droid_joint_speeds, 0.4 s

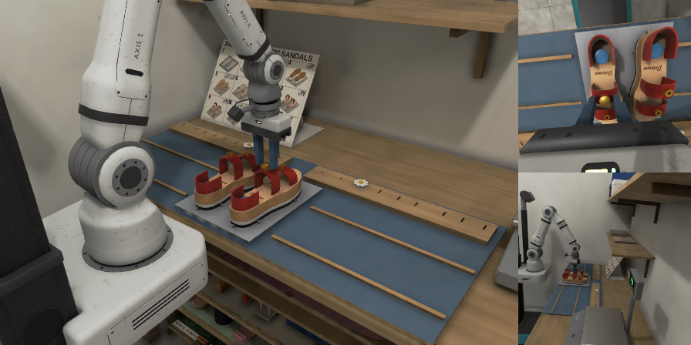R joints 6 15 132 0 33 -4, 432 -41 901, 0 0 -100, 5 100 0, 32. Torso joints 465. Base. Camera -320 -633 1390, 68 56 -48, 62 -78 -3

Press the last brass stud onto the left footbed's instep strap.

[0.00, -0.02, 0.00, -0.01, 0.01, 0.01, 0.74, 0.000, 0.000, 0.000, 0.000]
